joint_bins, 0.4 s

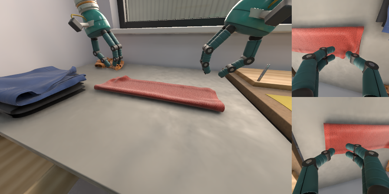R joints 112 64 -89 109 98 -62 -22, 498 -98 904, 11 24 -97, -1 97 24, 27, tips 0 -23 145, 12 21 147, -12 21 147. L joints 80 73 -51 100 -85 82 125, 524 242 901, 6 -25 -97, 16 96 -23, 26, tips 0 22 146, 12 -21 147, -12 -21 147. Torso joints 424. Base. Head 14 32. Camera 189 22 979, 83 21 -52, 25 -97 0

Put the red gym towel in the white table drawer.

129 125 128 130 125 127 136 54 128 128 128 128 128 128 128 128 128 129 127 127 134 125 128 136 54 128 128 128 128 128 128 128 128 128 128 128 128 128 128 128
